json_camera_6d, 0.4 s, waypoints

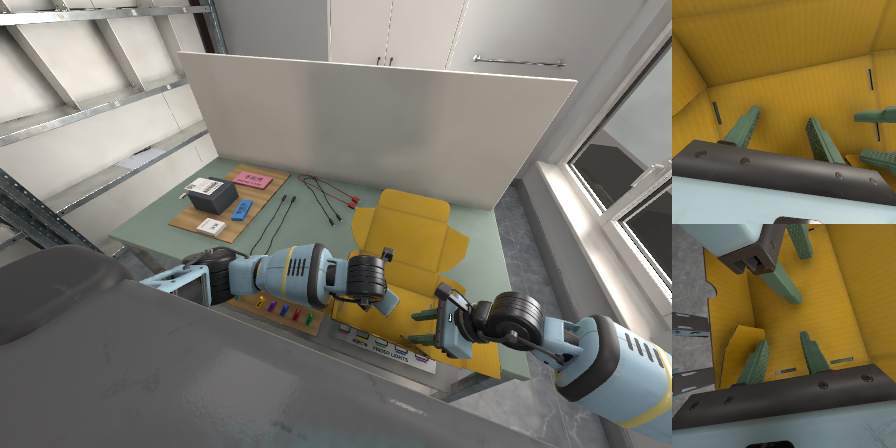R 189 246 529, -53 41 74, 38 -67 64, 44. L 109 197 589, 26 47 84, 69 52 -50, 66. Base. Camera 1426, 0 -70 -71
{"right": {"position": [0.189, 0.246, 0.529], "rotation": [-0.757, -0.622, -0.200, 0.377, -0.667, 0.643], "gripper": 0.044}, "left": {"position": [0.109, 0.197, 0.589], "rotation": [0.673, -0.716, 0.186, 0.691, 0.520, -0.502], "gripper": 0.066}, "base": [0.000, 0.000, 0.000]}

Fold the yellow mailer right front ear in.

{"right": {"position": [0.239, 0.230, 0.540], "rotation": [-0.734, -0.638, -0.231, 0.376, -0.666, 0.644], "gripper": 0.023}, "left": {"position": [0.109, 0.203, 0.595], "rotation": [0.677, -0.711, 0.191, 0.694, 0.530, -0.488], "gripper": 0.066}, "base": [0.000, 0.000, 0.000]}
